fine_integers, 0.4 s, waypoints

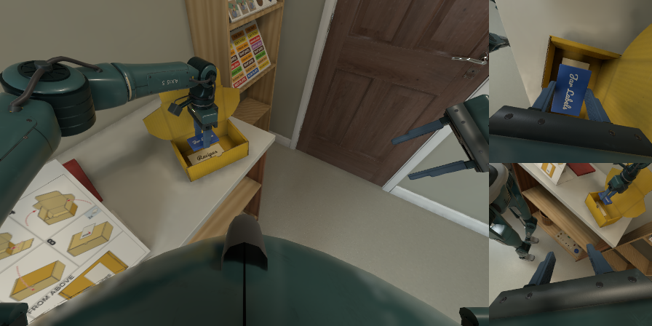R 355 -306 275, 12 71 -69, 88 25 41, 60. L 582 136 112, -8 14 -99, 84 54 0, 54. Base. Head 0 50. Camera 106 0 556, 64 0 -77, 0 -100 0
35527,-30639,27454,-14148,-22257,-10319,5992,58200,13579,11151,-14425,-26309,-1221,5390,0,0,0,-2,8739

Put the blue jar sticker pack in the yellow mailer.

35512,-30617,27467,-14147,-22259,-10318,5992,58232,13638,4234,-14424,-26306,-1223,4391,8,-18,0,-16,8724
